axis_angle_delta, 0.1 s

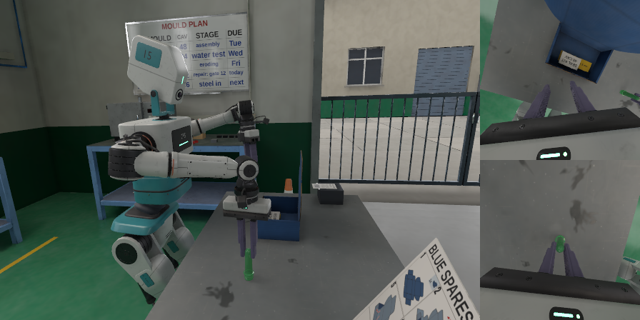R 483 -380 88, 0 0 -100, -99 11 0, 20. L 437 37 229, 10 -8 -99, 51 -85 12, 52. Base. Camera 610 -1092 544, -19 95 -23, 98 19 -4

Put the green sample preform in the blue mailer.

right position: 0.0 0.0 0.0; rotation: -0.48 -0.87 -0.09 0.1; gripper: 1.5
left position: -1.2 1.8 2.4; rotation: -0.17 -0.04 0.99 13.8
base: 0.0 0.0 0.0
